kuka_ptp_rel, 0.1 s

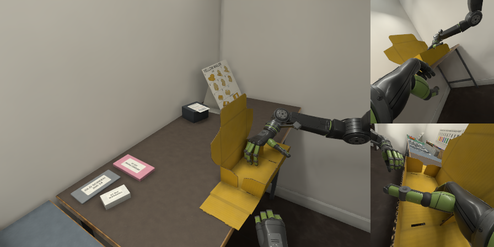R joints 21 27 -14 85 78 -68 -42, 493 -151 812, -4 40 -91, 61 73 30, 50, tips 115 8 66, 22 67 126, 4 80 126, -13 81 121, -34 57 110. L joints 9 38 -31 81 131 -55 -99, 399 118 770, 12 -71 -70, -27 65 -71, 32, tips 15 -24 124, 21 -70 126, 4 -72 125, -13 -72 122, -28 -74 109. Torso joints 424. Base. Camera 422 644 1396, 41 -79 -46, -90 -44 -4

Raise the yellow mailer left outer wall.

R: PTP_REL {A1 0.02, A2 0.02, A3 0.00, A4 0.07, A5 -0.01, A6 -0.03, A7 0.08}
R: GRIP(51.6)
L: PTP_REL {A1 -0.80, A2 -2.25, A3 0.51, A4 -3.34, A5 2.86, A6 -0.42, A7 -2.66}
L: GRIP(33.7)
